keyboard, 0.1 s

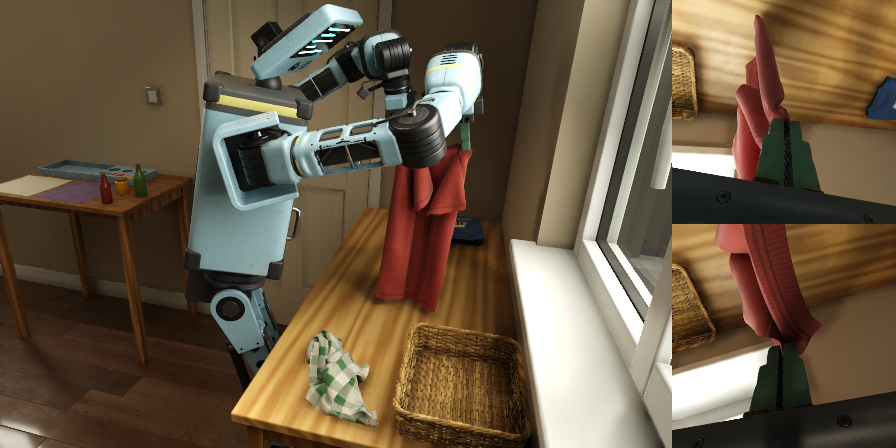R 329 247 1188, 21 97 12, 24 -17 96, 2. L 180 245 1237, 22 97 13, 26 -18 95, 3. Base. Camera 1508, 1 37 93, 100 -3 0

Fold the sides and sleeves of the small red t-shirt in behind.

R> d6 s8 k2 j1 x2 L> d6 s9 k2 j1 x3
